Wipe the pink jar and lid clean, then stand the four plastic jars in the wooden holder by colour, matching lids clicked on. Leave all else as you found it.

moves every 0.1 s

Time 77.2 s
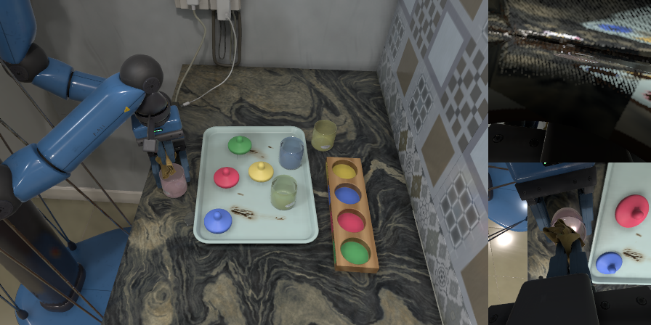C549 R456662393504600503597496525007e393629346 L457680390525524406597500526058e371629442

R498512507496500504500
R498515506
R499516504
R499515501
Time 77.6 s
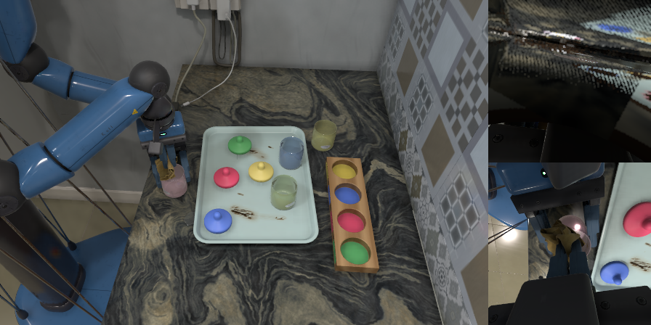C549 R455669395500600500597500526007e394628347 L457680390525524406597500526058e371629442

R500513500
R501509495
R503506490
R503505489
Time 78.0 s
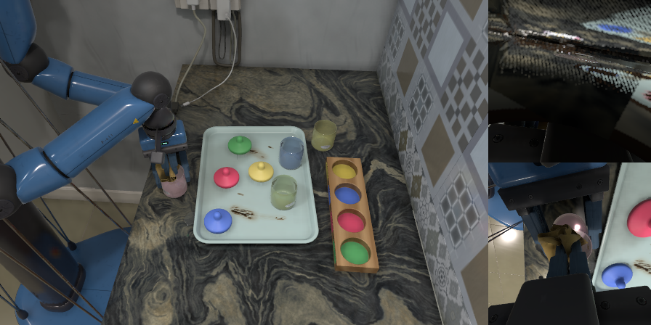C549 R456673393501600500597499525007e393628346 L457680390525524406597500526058e371629442

R502506491
R500506498
R498506506
R497506509
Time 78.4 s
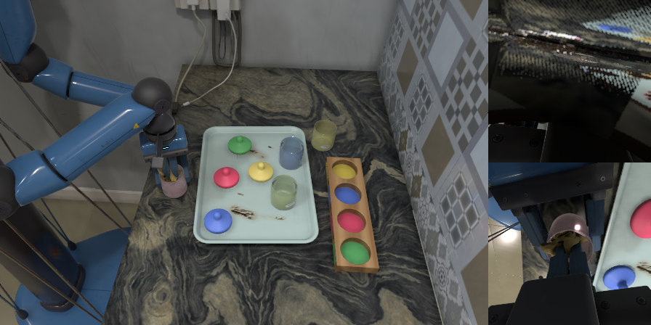C549 R456676393501600500597499525007e392629345 L457680390525524406597500526058e371629442

R498506509
R499506502
R501506496
R501507493
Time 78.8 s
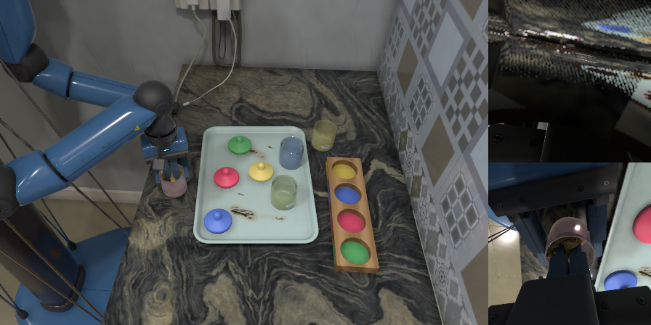C549 R456678393501600500597499526007e392629346 L457680390525524406597500526058e371629442

R501507494
R501509499
R499512503
R499512503
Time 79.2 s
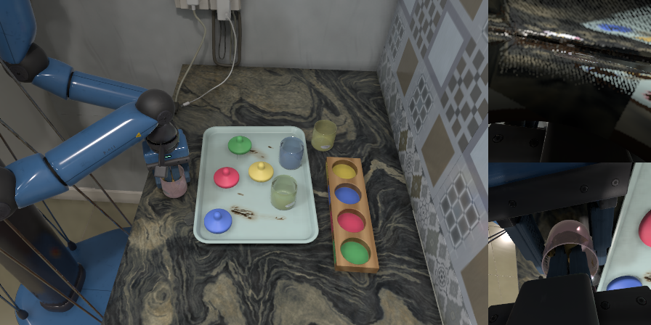C549 R456683393500600500597500526007e392629345 L457680390525524406597500526058e371629442

R500511501
R502511502
R503509502501500499500
R503506503503500497500
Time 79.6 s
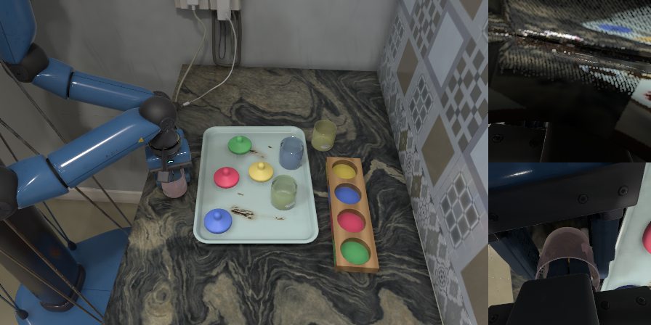C549 R457687393502600501597498525007e392629345 L457680390525524406597500526058e371629442

R503504502504500495500
R502503502
hold
hold
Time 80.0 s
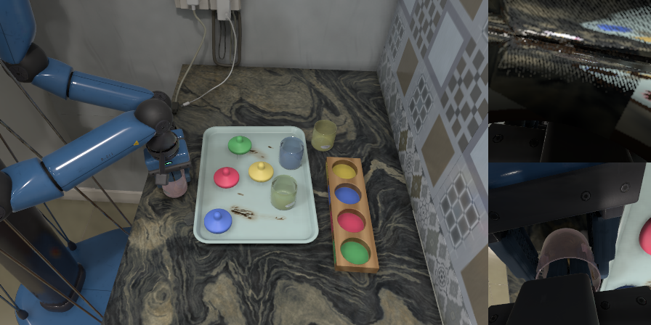C549 R457687394505600504597494525007e390629344 L457680390525524406596500526058e371629442

R497503503504500503500
R494502505506500507500
R492502501501499509500
R492503497495499508500
